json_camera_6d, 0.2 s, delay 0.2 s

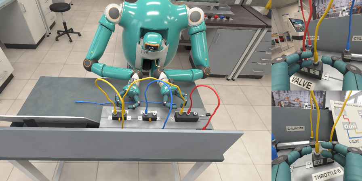R -52 81 783, -24 70 -67, -97 -25 9, 21, tips 0 -19 130, 12 19 130, -12 18 131. L 212 81 787, 33 72 -61, -94 28 -19, 21, tips 0 20 130, 12 -18 131, -12 -18 131. Base. Camera 704, 5 -70 -71
{"right": {"position": [-0.052, 0.081, 0.783], "rotation": [0.102, -0.667, -0.738, -0.965, -0.246, 0.088], "gripper": 0.021, "thumb": [0.000, -0.019, 0.130], "index": [0.012, 0.019, 0.130], "middle": [-0.012, 0.018, 0.131]}, "left": {"position": [0.212, 0.081, 0.787], "rotation": [-0.029, -0.634, -0.773, -0.942, 0.275, -0.191], "gripper": 0.021, "thumb": [0.000, 0.020, 0.130], "index": [0.012, -0.018, 0.131], "middle": [-0.012, -0.018, 0.131]}, "base": [0.000, 0.000, 0.000]}

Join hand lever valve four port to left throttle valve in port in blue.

{"right": {"position": [-0.041, 0.047, 0.794], "rotation": [0.109, -0.610, -0.785, -0.994, -0.053, -0.096], "gripper": 0.021, "thumb": [0.000, -0.020, 0.130], "index": [0.012, 0.018, 0.130], "middle": [-0.012, 0.018, 0.130]}, "left": {"position": [0.200, 0.046, 0.798], "rotation": [-0.041, -0.641, -0.766, -0.993, 0.111, -0.040], "gripper": 0.021, "thumb": [0.000, 0.020, 0.130], "index": [0.012, -0.019, 0.131], "middle": [-0.012, -0.018, 0.130]}, "base": [0.000, 0.000, 0.000]}
